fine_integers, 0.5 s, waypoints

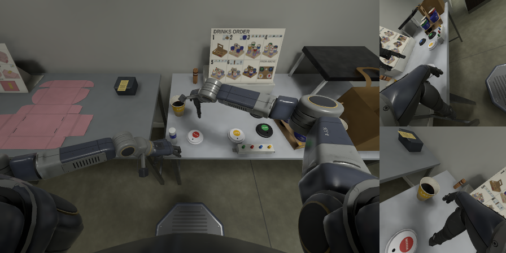R 604 -31 155, 0 0 -100, 96 27 0, 96, tips 15 -12 123, 24 106 124, 6 107 125, -10 40 66, -21 39 60. L 353 103 83, -1 0 -100, -40 92 0, 96, tips 15 12 123, 23 -105 124, 6 -106 126, -10 -40 66, -22 -39 59. Base. Head 0 56. Camera 105 1 721, 56 0 -83, 0 -100 0
60402,-3137,15526,18906,25053,-24,9600,1543,-1207,12290,2370,10624,12384,626,10671,12492,-975,4028,6590,-2135,3873,5974,35328,10334,8346,6405,-30679,-39,9600,1516,1207,12307,2339,-10532,12437,632,-10586,12580,-968,-4012,6578,-2169,-3872,5916,0,0,0,-4,9775

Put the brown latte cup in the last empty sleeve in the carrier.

63827,793,15683,18906,25053,-27,9600,1560,-1176,12290,2369,10609,12419,626,10673,12488,-979,4035,6564,-2113,3875,5984,35300,10289,8362,6406,-30684,-39,9600,1525,1189,12361,2331,-10517,12487,626,-10587,12572,-969,-4011,6584,-2136,-3883,5872,6,1,1,-7,9771
